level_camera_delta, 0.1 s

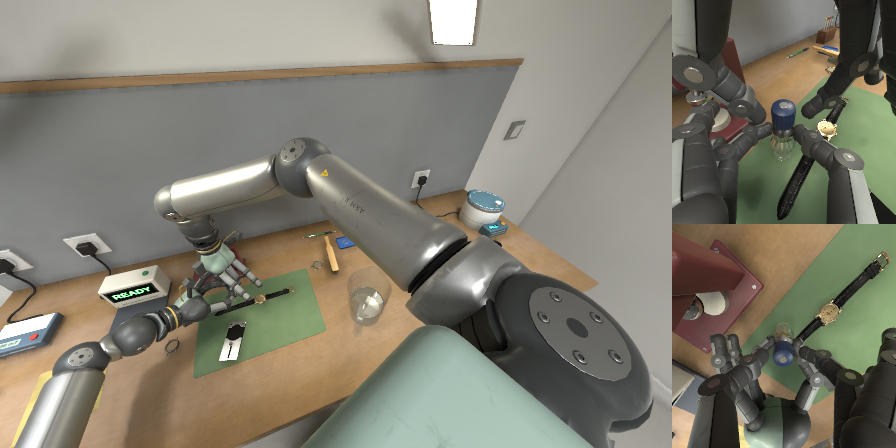R -325 575 392, -1 100 0, 91 1 -41, 34, tips 0 -27 145, 23 102 129, 0 25 147, -23 100 132. L -329 610 386, 50 40 77, 82 6 -56, 20, tips 0 18 144, 23 -78 145, 0 -19 147, -23 -78 145. Base. Head -39 41. Camera 670, 0 66 75, 100 0 0

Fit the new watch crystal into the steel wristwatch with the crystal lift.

R499510500501466500500t500499500i500499500m500500499r500504496 L500510500500500500485t500476489i500500500m500537480r500500500 B500500500
